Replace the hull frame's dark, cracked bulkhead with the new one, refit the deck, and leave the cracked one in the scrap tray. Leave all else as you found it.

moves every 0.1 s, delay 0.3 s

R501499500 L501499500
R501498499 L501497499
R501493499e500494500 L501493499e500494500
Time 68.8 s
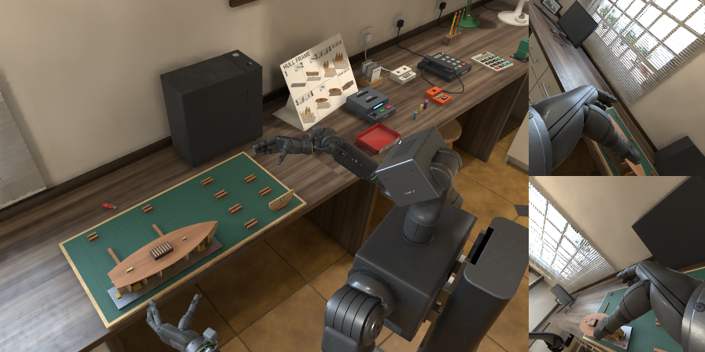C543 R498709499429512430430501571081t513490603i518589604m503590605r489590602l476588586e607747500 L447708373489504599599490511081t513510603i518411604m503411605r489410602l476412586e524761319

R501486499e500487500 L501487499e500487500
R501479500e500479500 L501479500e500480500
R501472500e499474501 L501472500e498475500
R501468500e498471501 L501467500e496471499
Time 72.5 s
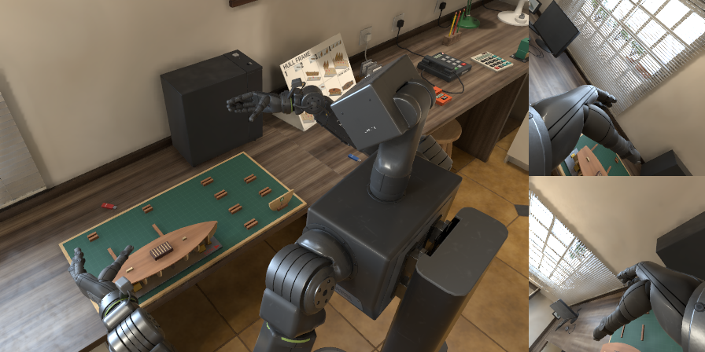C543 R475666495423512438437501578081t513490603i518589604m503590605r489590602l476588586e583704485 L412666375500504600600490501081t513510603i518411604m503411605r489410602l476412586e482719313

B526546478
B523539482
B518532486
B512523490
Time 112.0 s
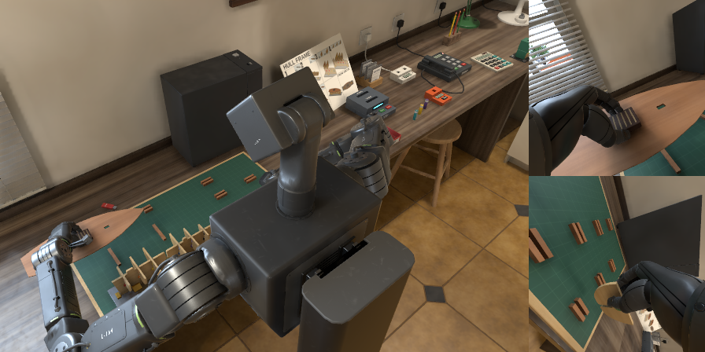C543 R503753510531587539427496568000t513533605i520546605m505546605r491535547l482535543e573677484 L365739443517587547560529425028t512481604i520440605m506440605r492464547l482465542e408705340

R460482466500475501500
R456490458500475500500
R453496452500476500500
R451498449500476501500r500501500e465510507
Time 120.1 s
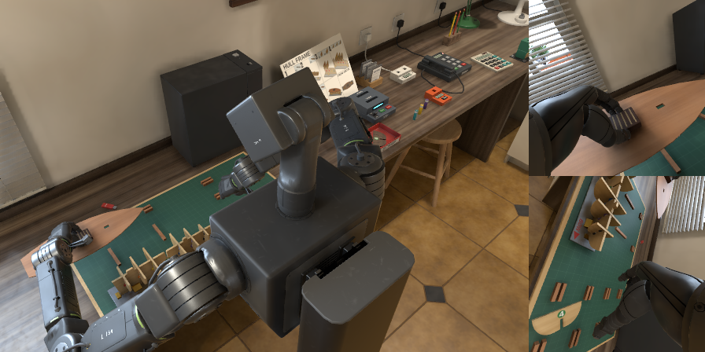C543 R474740487530579554406535500058t513491604i513587605m505537563r492534555l482533549e547669490 L365739443517587547560529425028t512481604i519440605m505440605r492464547l482465542e408705340

R509510509488490482500t500503501i500496501m500500499e486493500
R509510509486490484500t500501500i500501499
R509510510484489486500t500505501i500499500
R510511510483489488500t500501500i500504499
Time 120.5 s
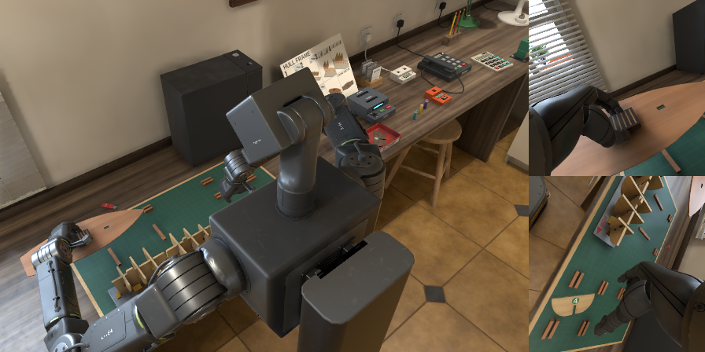C543 R477744490543575550418556486052t513494604i513582606m505537563r492534555l482533549e542666490 L365739443517587547560529425028t511481604i519440605m505440605r492464547l482465542e408705340

R511511511482488491500t500502500i500503499
R512511511481487493500t500506501i500498500m500500499r500500498l501500499 Lt504475492i498514496
R513511512480487497500t500500499i500501499m500500501r499500500l501500501
R513511512479488500500t500502500i500502499m501500500r499500500l501500500
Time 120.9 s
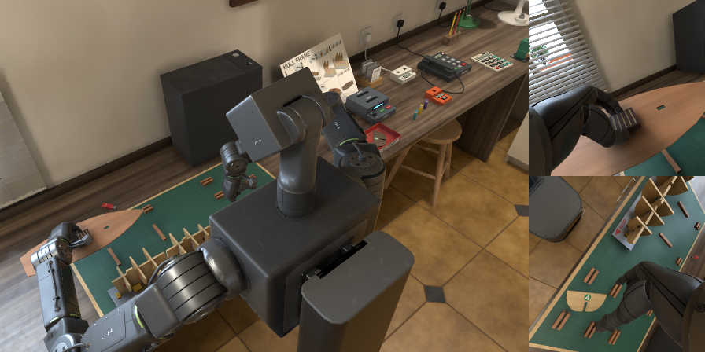C543 R480748493550576543432564466048t513497605i513580607m505537562r492534555l482533549e540667490 L365739443517587547560529425028t511481604i519440605m505440605r492464547l482465542e408705339

R514512512479488504500t500497499i500508498m500500501r500500501l500500501
R513512512480489507500t499500497i499504497
R514512512482489510500 Lt503474491m500511496
R515512512483490513500t500501496
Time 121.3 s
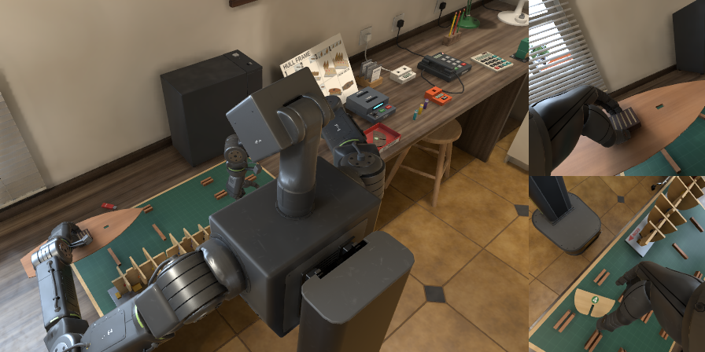C543 R484752497547582531441556442044t513500605i513576607m505537562r491534555l482533550e542670490 L365739443517587547560529425028t512481604i518440605m505440605r492464547l482465542e408705339

R515512512485491516500t500501500i500499500
R515512512487492519500t500507500i500494501m500500499r500500499l500500499
R514512511488493520500t500501499i500498497m501500500r500501500l500499500
R514514511490493520500t500504499i500497500m500500499r500500499
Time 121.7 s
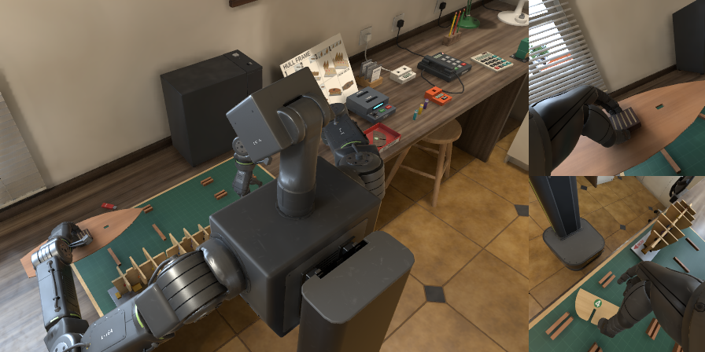C543 R488756500534592517444535425045t513500601i512580604m505537562r492534556l482533550e547676488 L365739443517587547560529425028t512481604i518440605m506440605r492464547l482465542e408705339

R513518509492495518500t500497498i500503498m500500501r500500501
R511522507493496515500t500499500i501500500m500500501
R507523504496497510500t501504500i501494499m500500499r500500499l500501499
R504521502t500500499i500500498m500500499r500500499l500501500e488513495
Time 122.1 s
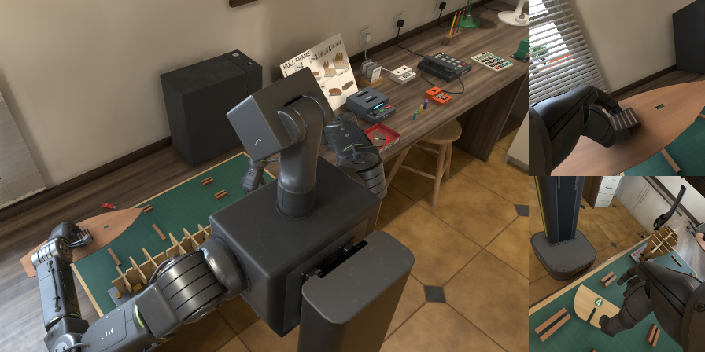C543 R492761504512599505445511417039t513504601i512576604m505537562r492534555l482532550e552682486 L365739443517587547560529425028t512481604i518440605m506440605r492464547l482465542e408705339

R501515500t500503499i500498500l501500500
Rt500507499i500494500m500500497r500500498l501500498
Rt500498500i500502499m500500501r500500501l501500500
Rt500501500i500499499m500500501r500501500
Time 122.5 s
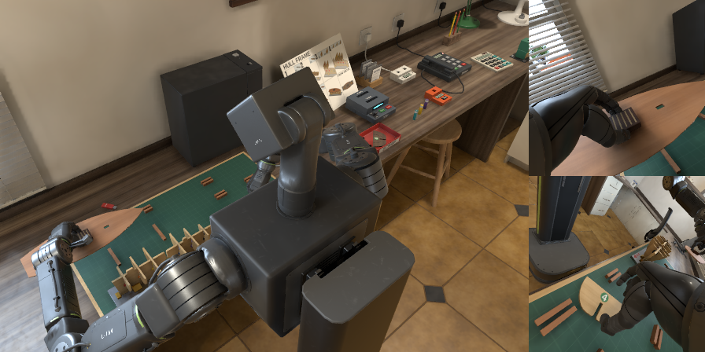C543 R493768506501600500447501415038t513505600i513574602m505537562r492534555l482533550e550687485 L365739443517587547560529425028t512481604i518440605m506440605r492464547l482465542e408705340

Rt500505500i500495499m500500498r500501498l500500498
R501499499t501509500i501491500m500500497l500500498
Rt500506500l500500498
Rm500500497r500500498l500500498
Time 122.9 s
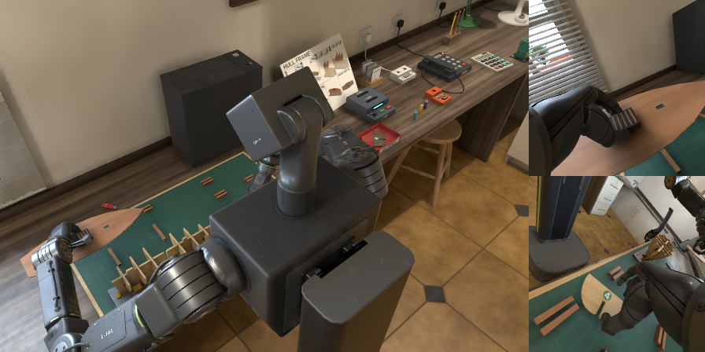C543 R493770506501600501447501415035t513507600i513572602m505537562r492534554l483533549e549687484 L365739443517587547560529425028t512481604i518440605m506440605r492464547l482465542e408705340

R500499498t500501500r500500498
Rm500500497r500500498l501501498
Ri500499500m500500498r500500498l501501498
R501499499t500495496i499503495m500500505r500500502l499501503
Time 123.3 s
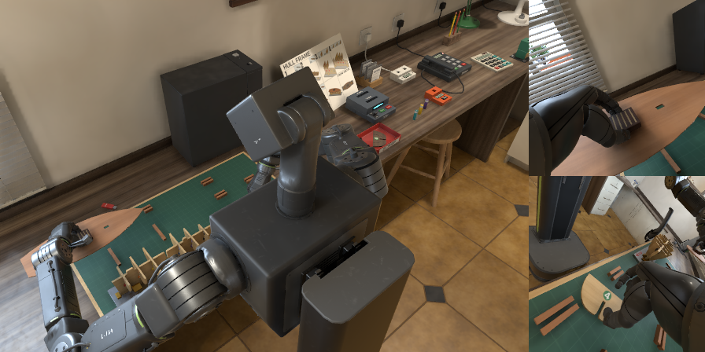C543 R493770505501600501447501415023t513515600i514564602m505537557r492535551l482533546e550687484 L365739443517587547560529425028t512481604i518440605m506440605r492464547l482465542e408705340

Rt500498491i499502490m500500505l500499505
Rt499494493i499507493m500500505
Rt498491502i500511503m500500503r500500502
Rt499496500i500504499l500500501
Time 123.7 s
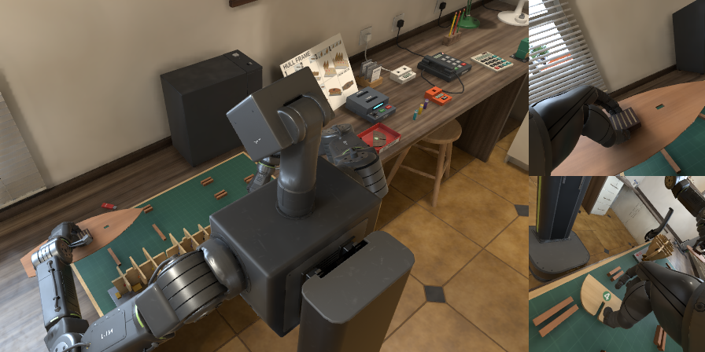C543 R493770505501600501447501415025t513513598i513565599m505536558r492534551l482534547e550687484 L365739443517587547560529425028t512481604i518440605m506440605r492464547l482465542e408705340

Rt500500498r500500502
hold
hold
R501501499r500499501
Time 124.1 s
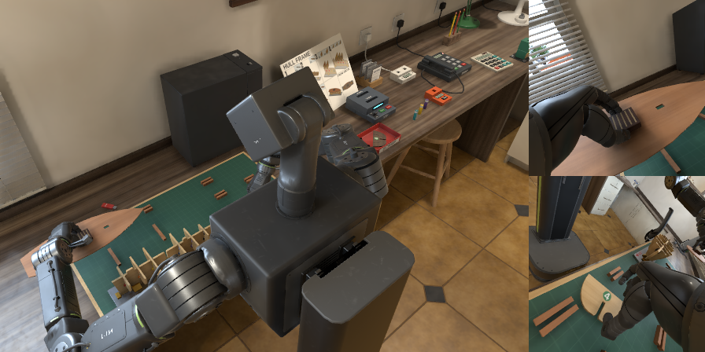C543 R493770505501600501447501415035t512507595i513572595m505536562r492534554l482533550e550687484 L365739443517587547560529425028t512481604i518440605m506440605r492464547l482465542e408705340

R501507499
R501513499499500501500
R500517499
R501517499
R501515499
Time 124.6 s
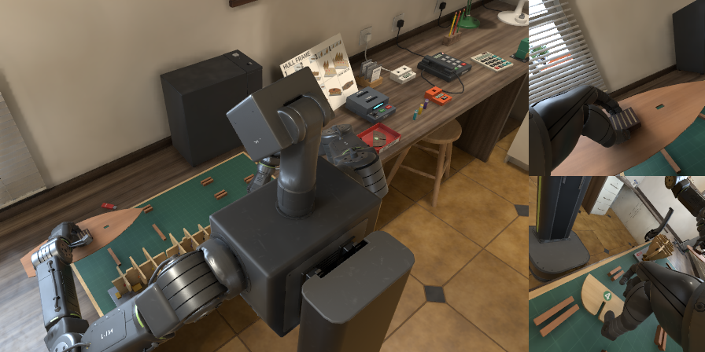C543 R493771505501600501447501415032t512508592i513571593m505536562r492533555l482533550e548689484 L365739443517587547560529425028t512481604i518440605m506440605r492464547l482465542e408705340

R501512499
R501508499
R501506499
R501505499
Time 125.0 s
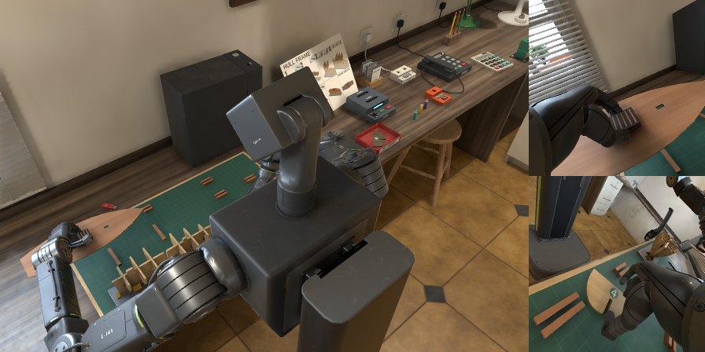C543 R493777505500600500447500415032t512508592i513571593m505536562r492533555l482533550e544692482 L365739443517587547560529425028t512481604i518440605m506440605r492464547l482465542e408705340

R500504499 Lt502474491i500515496
hold
R501501499
hold
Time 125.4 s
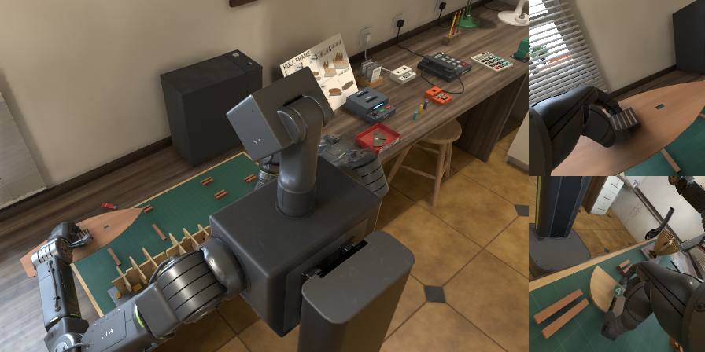C543 R493779505500600500447500415033t512508592i513571593m505536562r492533555l482533550e543694481 L365739443517587547560529425028t512481604i518440605m506440605r492464547l482465542e408705340

Rt501504498
Rt501505498
R501501499 Lt503475492i498514496
Rt499500501i500497500
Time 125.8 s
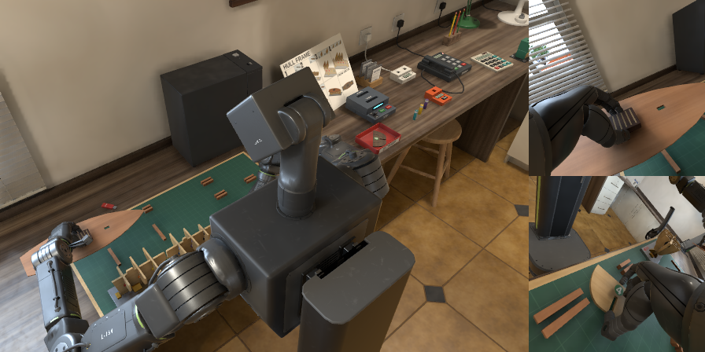C543 R493779505500600500447500415033t513508592i513571592m505536562r492533555l482533550e543694481 L365739443517587547560529425028t512481604i520441605m506440605r492464547l482465542e408705340

Rt499501500i500494499m500500498r500500498l500500498
Rt499502500i500493499m500500497
Rt500505499i501493499r500500497l501500498
Rm500500497l501500498
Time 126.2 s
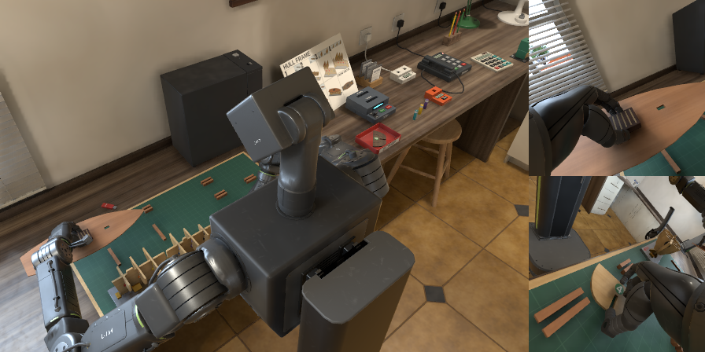C543 R493779505500600500447500415030t513511591i513571592m505536562r492533555l482533550e542694481 L365739443517587547560529425028t512481604i519440605m506440605r492464547l482465542e408705340

hold
Rm500500497r500500498l500500498
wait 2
R501497499m500500498r500501498l500501498
R501493499
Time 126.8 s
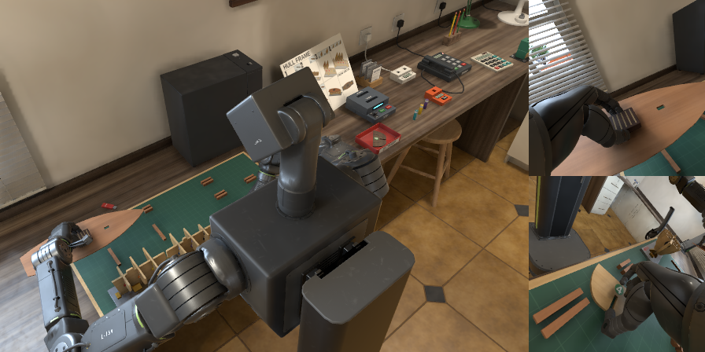C543 R493779505500600500447500415029t513511591i513569591m505537556r492533551l482533546e542694481 L365739443517587547560529425028t512481604i519440605m506440605r492464547l482465542e408705340

R501489499
R501485499 Lt504475492
R501482499m500501499r499501499
R501479499
R501478499
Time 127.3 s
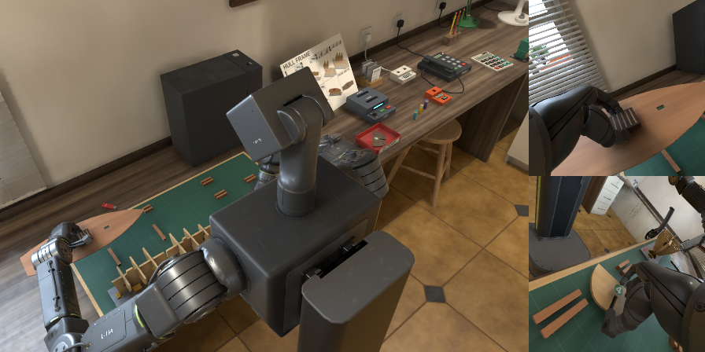C543 R493777505500600500447500415029t513511591i513569592m505537555r492534549l482534544e545692482 L365739443517587547560529425028t512481604i519440605m506440605r492464547l482465542e408705340

R501479499e509486506
R501485499
R501492499
hold
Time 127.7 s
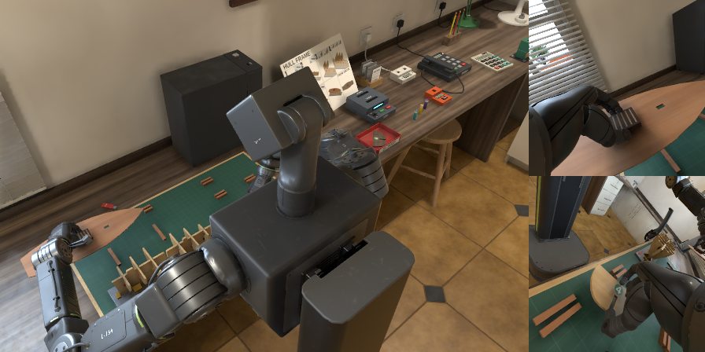C543 R493771505500600500447500415030t513511591i513569592m505538554r491535548l482534544e550688484 L365739443517587547560529425028t513481604i519440605m506440605r492464547l482465542e408705340

hold
hold
R498494497
R495488494500498501500
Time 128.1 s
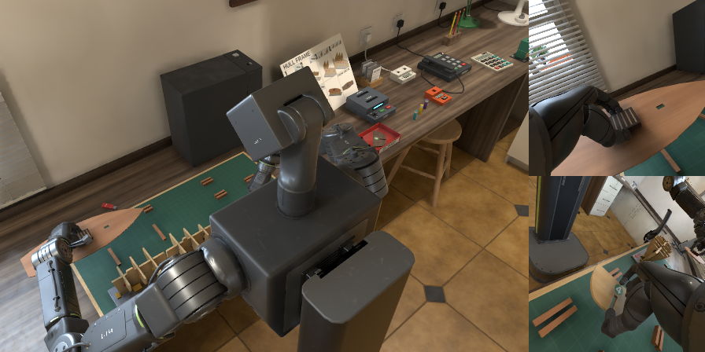C543 R493768505500600500447500415030t513511591i513569592m505538554r491535548l482534544e550686485 L365739443517587547560529425028t513481604i519440605m506440605r492464547l482465542e408705340

R491479490499496501500
R486471486499495501500
R481463482498493502500
R476458478498491502500
R469460472498488502500e487485506
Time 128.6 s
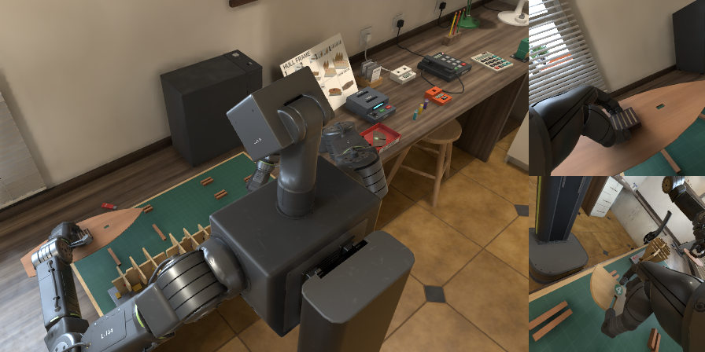C543 R491764503499600500449499414030t513511591i513569592m505538554r491535548l482534544e552684486 L365739443517587547560529425028t513481604i519440605m506440605r492464547l482465542e408705340

R463466465498486502500e478490504
R457478460498484502500e466496501
R453488457498482502500e455498498
R451495456498481502500e446498495
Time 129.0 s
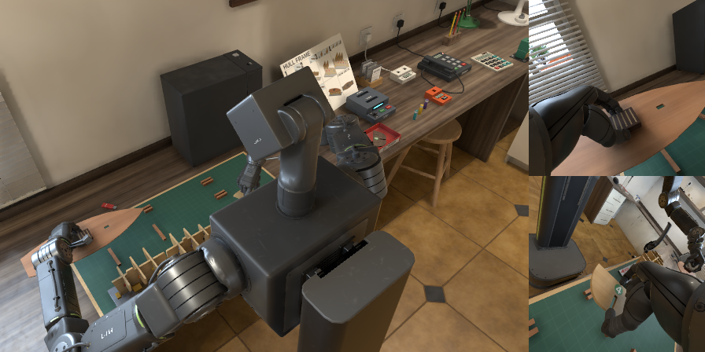C543 R482751496497600498459497409030t513511591i513569592m505538554r491535548l482534544e549679488 L365739443517587547560529425028t513481604i519440605m506440605r492464547l482465542e408705340

R452499455499481501500e441495492
R454499457500482500500e440494488
R457500460501483500500e443498483
R464505466501486500500e450502481
